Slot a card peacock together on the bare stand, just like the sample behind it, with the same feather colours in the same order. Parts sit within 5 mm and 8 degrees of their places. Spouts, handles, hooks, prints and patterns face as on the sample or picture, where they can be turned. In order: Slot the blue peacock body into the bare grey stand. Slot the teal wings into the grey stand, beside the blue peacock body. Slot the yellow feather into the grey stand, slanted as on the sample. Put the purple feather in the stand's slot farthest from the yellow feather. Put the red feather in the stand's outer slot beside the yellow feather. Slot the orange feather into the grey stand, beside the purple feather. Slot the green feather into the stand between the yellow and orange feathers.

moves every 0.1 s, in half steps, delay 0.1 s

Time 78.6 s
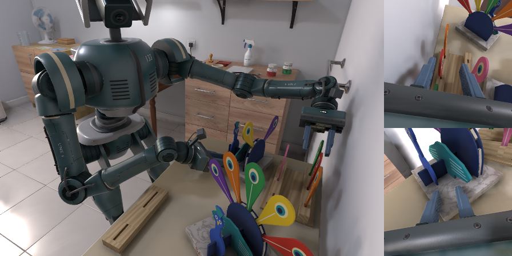C528 R536617414586540533536500407028e420626387 L589591380465558426412506547044e559574475

L497518486
L498510493
hold
hold
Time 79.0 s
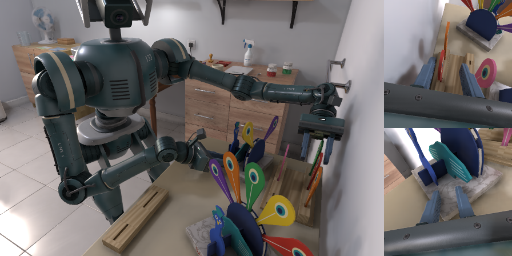C528 R536617414586540533536500407028e420626387 L589593378465558426412506547044e558574473

L501500498502500501460
L501500498502500501460
L500500500500500500460
L502502501500500500467
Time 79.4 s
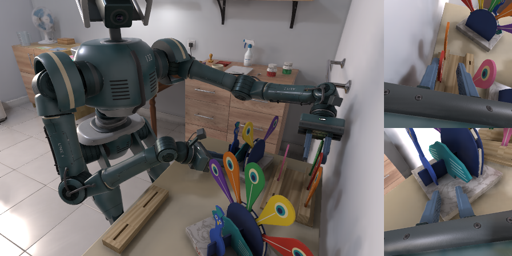C528 R536617414586540533536500407028e420626387 L588593378465558427412506547023e558574473

hold
hold
hold
hold
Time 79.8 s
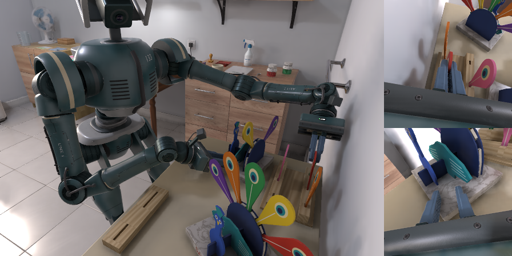C528 R536617414586540533536500407028e420626387 L589593378465558427412506547003e558574473

hold
hold
L500496500
L500488500
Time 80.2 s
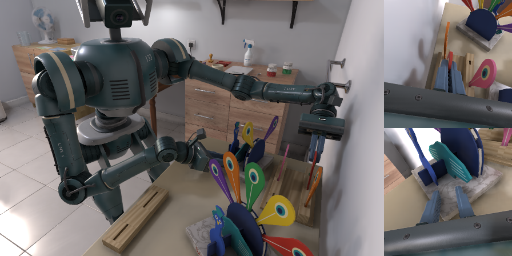C528 R536617414586540533536500407028e420626387 L588593378465558427412506547003e558574473

L500474500
L495462496
L477460481505502498500
L455466465512504491500
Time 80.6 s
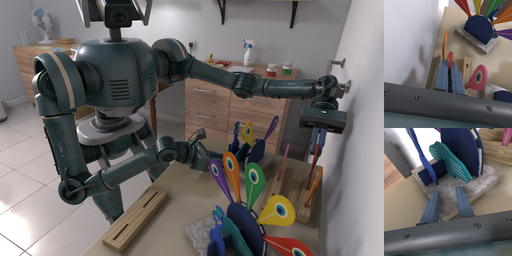C528 R536617414586540533536500407028e420626387 L586585377465559428412506547003e559571472

L442478460522504487500
L439486463528504482500
L434492470530506481500
L429496478532506482500
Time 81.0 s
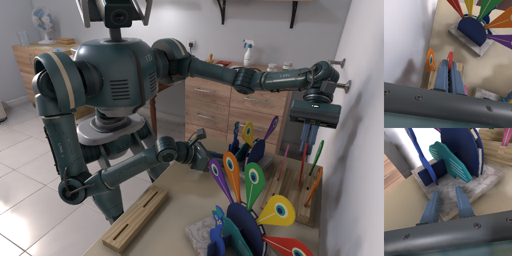C528 R536617414586540533536500407028e420626387 L573581369471576442415507552003e557564464

L428498487532506482500
L426500492530506481500
L425504500530506481500
L426508509532506482500
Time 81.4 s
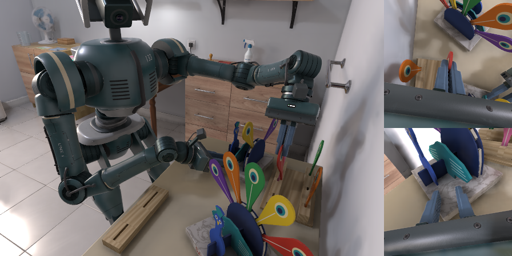C528 R536617414586540533536500407028e420626387 L556581367481591463418506557003e554557457

L428510516532506482500
L428510523530508481500
L430514530530508481500
L433514533530506483500e483476477
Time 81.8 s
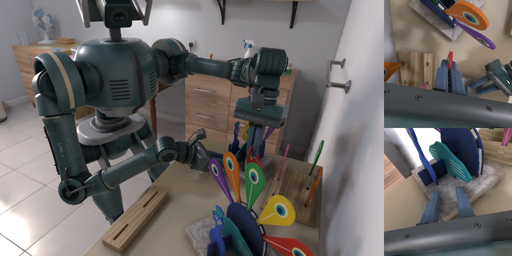C528 R536617414586540533536500407028e420626387 L540584372494599486422504562003e550553450

L439516539530504483500e487464484
L448516543527504484500e489456490
L462516535521504490500e492464497
L476514525510502495500e499480502
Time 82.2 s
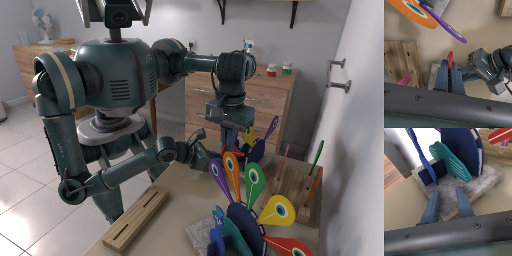C528 R536617414586540533536500407028e420626387 L528587380506600505424501565003e548545448

L491508514e503492503
L499502504e503498503
Le500498500
hold
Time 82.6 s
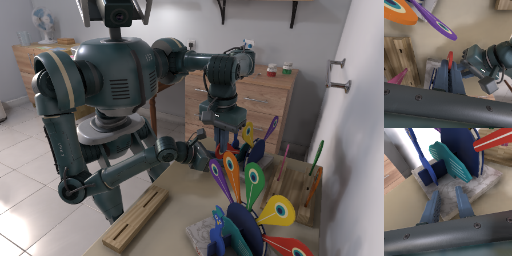C528 R536617414586540533536500407028e420625387 L527588382507600507424501565003e548544449

hold
hold
hold
L511502493
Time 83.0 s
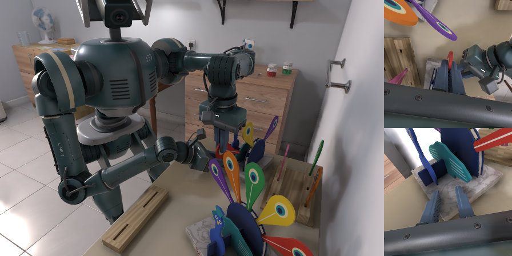C528 R536617414586540533536500407028e420626387 L527588382507600507424501565003e548544449

L519504488e495488496
L522506487e495486496
L521504489e497492497
L517504494e500498500
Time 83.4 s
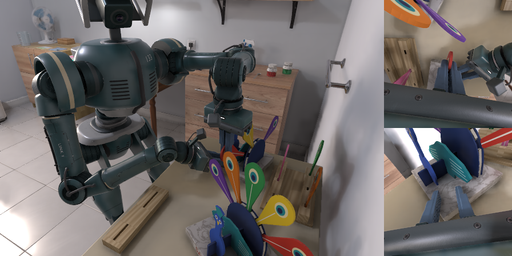C528 R536617414586540533536500407028e420626387 L531589380506600507424500565003e547542448

L511506500e501496503
L509506505e504498506
L508506507
L508508507
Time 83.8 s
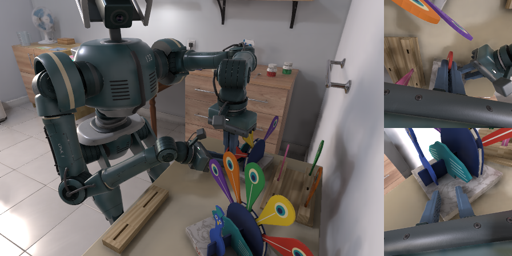C528 R536617414586540533536500407028e420626387 L533590381507600507424501565003e548542449

L508508507
L509510510
L512510513
L514512514
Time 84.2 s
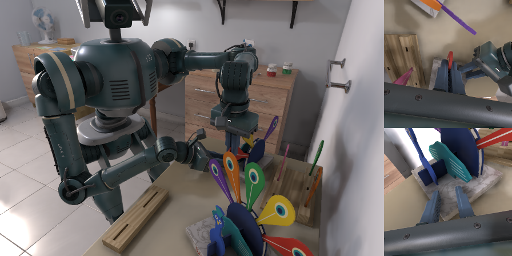C528 R536617414586540533536500407028e420626387 L534591382507600507424501565003e549543451

L514514514
L512512513
L511510510
L510510508
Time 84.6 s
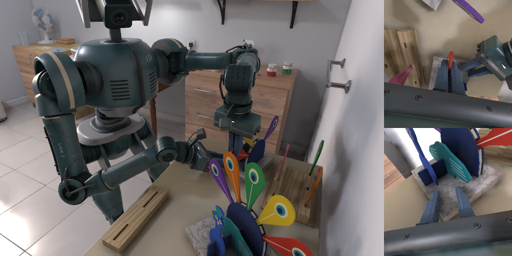C528 R536617414586540533536500407028e420626387 L537594386507600507424501565003e552544455

L508508507
L504506506
L505506504
hold
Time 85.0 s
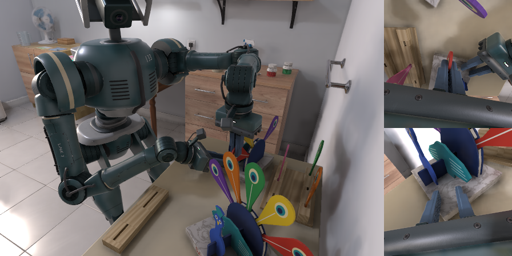C528 R536617414586540533536500407028e420626387 L538594387507600506424501566003e553544456

hold
L502502501
hold
hold
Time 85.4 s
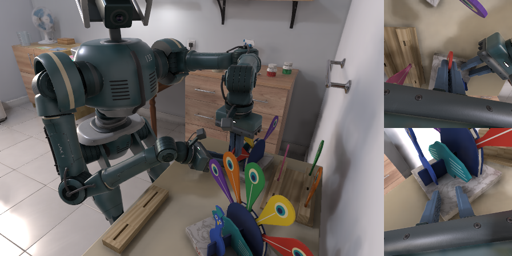C528 R536617414586540533536500407028e420626387 L538594387506600507424501565003e553544456

L503502499
hold
L500502500
hold
